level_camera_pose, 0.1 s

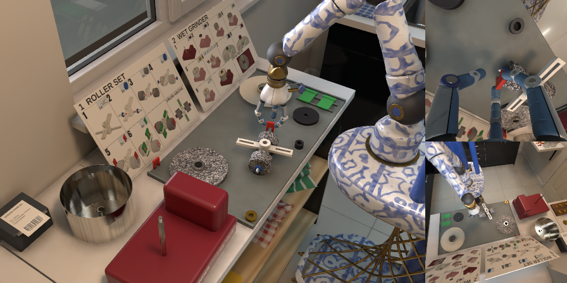R 204 999 1197, 0 100 -1, -31 -1 -95, 32, tips 0 -30 147, 19 10 147, -19 10 147. Base. Camera 1961, 1 67 74, 100 -1 0
R551750549500600499469499405032t500500500i500500500m500500500 B500500500

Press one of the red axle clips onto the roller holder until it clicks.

R551750549500600499469499405017t500499501i492499497m507499498
